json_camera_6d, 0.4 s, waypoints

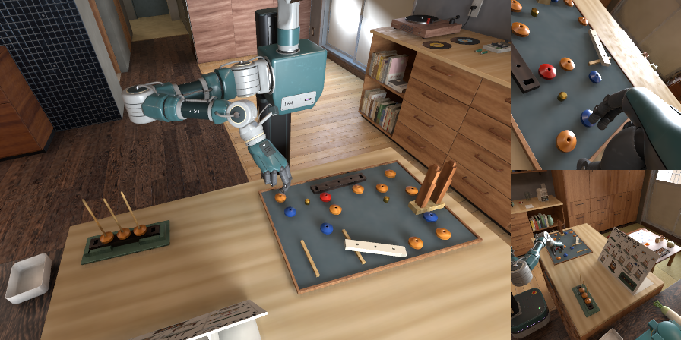R 59 36 830, 7 77 63, 67 43 -60, 46, tips 15 16 124, 23 77 126, 6 77 126, -9 40 66, -21 39 59. Base. Camera 1444, -6 -77 -64
{"arm": {"position": [0.059, 0.036, 0.830], "rotation": [0.739, -0.465, 0.487, 0.670, 0.433, -0.603], "gripper": 0.046, "thumb": [0.015, 0.016, 0.124], "index": [0.023, 0.077, 0.126], "middle": [0.006, 0.077, 0.126], "ring": [-0.009, 0.040, 0.066], "little": [-0.021, 0.039, 0.059]}, "base": [0.000, 0.000, 0.000]}

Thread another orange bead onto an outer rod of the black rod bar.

{"arm": {"position": [0.074, 0.042, 0.842], "rotation": [0.722, -0.477, 0.502, 0.689, 0.422, -0.590], "gripper": 0.046, "thumb": [0.015, 0.016, 0.124], "index": [0.023, 0.078, 0.126], "middle": [0.006, 0.078, 0.125], "ring": [-0.009, 0.040, 0.065], "little": [-0.021, 0.039, 0.059]}, "base": [0.000, 0.000, 0.000]}
